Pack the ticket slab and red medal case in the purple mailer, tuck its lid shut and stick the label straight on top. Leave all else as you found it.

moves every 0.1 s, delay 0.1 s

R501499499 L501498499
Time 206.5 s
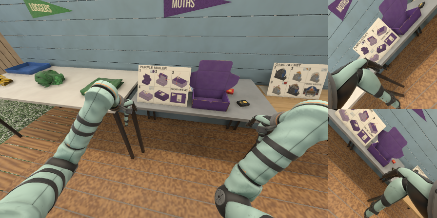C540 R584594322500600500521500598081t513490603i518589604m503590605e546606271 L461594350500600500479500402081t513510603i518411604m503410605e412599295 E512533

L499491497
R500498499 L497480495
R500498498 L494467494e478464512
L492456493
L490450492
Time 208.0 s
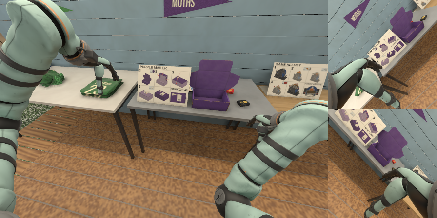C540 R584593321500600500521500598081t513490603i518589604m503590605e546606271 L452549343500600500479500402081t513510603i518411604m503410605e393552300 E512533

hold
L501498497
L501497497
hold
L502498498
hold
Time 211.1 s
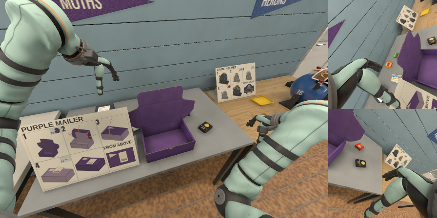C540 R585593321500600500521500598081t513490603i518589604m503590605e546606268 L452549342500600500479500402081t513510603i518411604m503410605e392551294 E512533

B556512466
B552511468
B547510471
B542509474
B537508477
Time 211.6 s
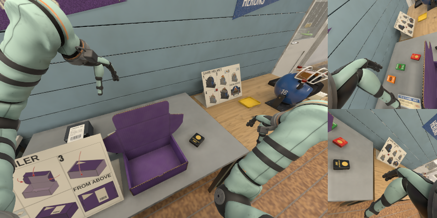C540 R584593321500600500521500598081t513490603i518589604m503590605e546606268 L452549342500600499479500402081t513510603i518411604m503410605e392551295 E512533

B532507480
B527506483
B521505487
B515504491
B508502495
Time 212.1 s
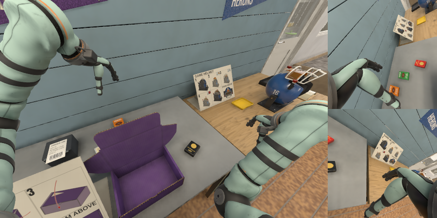C540 R584593321500600500521500598081t513490603i518589604m503590605e546605269 L452549342500600500479500402081t513510603i518411604m503410605e393551297 E512533

hold
hold
hold
hold
hold
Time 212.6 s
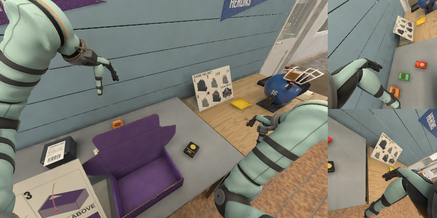C540 R584593321500600500521500598081t513490603i518589604m503590605e546606272 L452549343500600500479500402081t513510603i518411604m503410605e393551300 E512533

E504498
E524489
E554475
E582462
E595456
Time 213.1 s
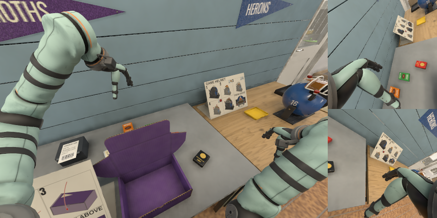C536 R596595309500600500534500594081t513490603i518589604m503590605e552607264 L468550347500600500466500406081t513510603i518411604m503410605e404553313 E520530

E585461
E557474
hold
hold
hold
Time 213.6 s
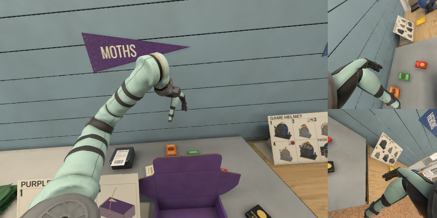C526 R618599270500600500564500576081t513490603i518589604m503590605e561611243 L511554350500600500436500424081t513510603i518411604m503410605e439557340 E540520

hold
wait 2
L501485496500502500500
L501471493500504500500
L502458491500505500500
L503450490500506500500
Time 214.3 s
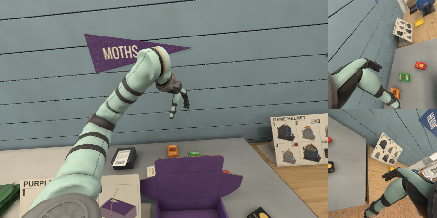C525 R618599269500600500565500576081t513490603i518589604m503590605e561611243 L512549349500600499433499426081t513510603i518411604m503410605e440552340 E540520

L503446489500507500500e509460494
L503446489501508499500e507456490
L502446489501507499500e508458488
L502446489500507499500e512461487
L503445489500508499500e513460484
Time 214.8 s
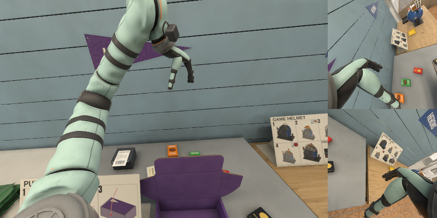C525 R618599269500600500565500576081t513490603i518589604m503590605e561611243 L513520345499600500424499435081t513510603i518411604m503410605e444528336 E540520

L503446489501507499500e516461482
L502446489501507499500
L502446489501508500500
L501449489501509500500
L497458489501510500500
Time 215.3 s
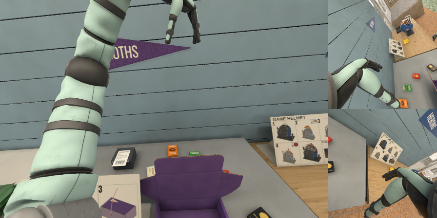C525 R618599269500600500565500576081t513490603i518589604m503590605e561611243 L515490340500600499415499447081t513510603i518411604m503410605e454507325 E540520

L491494495501508499500
L486531502501506499500
L483548508501504500500e470542531
L483551509500503500500e471544526
L486551507499503500500
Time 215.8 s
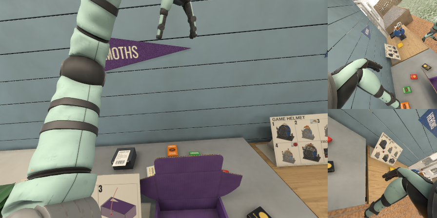C525 R618599269500600500565500576081t513490603i518589604m503590605e561611243 L510493339500600501409501460081t513510603i518411604m503410605e449511328 E540520

L487551504499503501500
L487550503
L487550505500502500500e468535503
L486551506499503500500e468534499
L486550506499502501500
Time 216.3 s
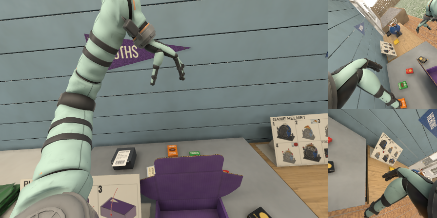C525 R618599269500600500565500576081t513490603i518589604m503590605e561611243 L502522343501600501407501464081t513510603i518411604m503410605e430532333 E540520

L487550506500502501500
L487549505500502501500
L487549504499502501500e471515483
L488549504499503500500e480525490
L487550506e486542497
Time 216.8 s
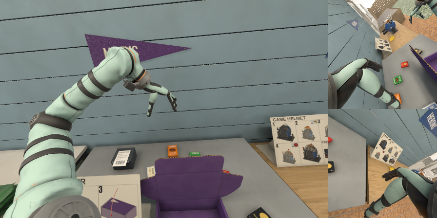C525 R618599269500600500565500576081t513490603i518589604m503590605e561611243 L495550347500600500405500468081t513510603i518411604m503410605e411543325 E540520

L485550507500502501500
L485550506500502501500
L486550505500502501500
L487550504500502501500
L487550504500502501500
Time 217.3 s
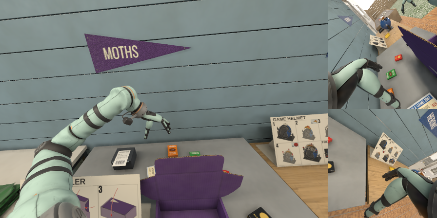C525 R618599269500600500565500576081t513490603i518589604m503590605e561611242 L487579351501600500404501472081t513510603i518411604m503410605e405569322 E540520

L487549505500502501500
R499498499 L499499499500500500500
hold
hold
hold
